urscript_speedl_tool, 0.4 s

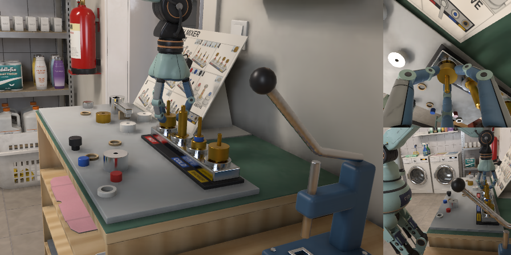R -44 248 934, 0 100 0, 55 0 -84, 33, tips 0 -24 145, 22 12 145, -21 12 145. Base. Camera 325, 1 28 96, 100 -5 0

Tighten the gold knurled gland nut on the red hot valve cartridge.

speedl(in_tool([0.000, 0.000, 0.000, -0.01, 0.01, 1.08]), a=5)
rq_move(222)
set_thumb([0.000, 0.000, 0.000])
set_index([0.000, 0.000, 0.000])
set_middle([0.000, 0.000, 0.000])
set_base([0.000, 0.000, 0.000])
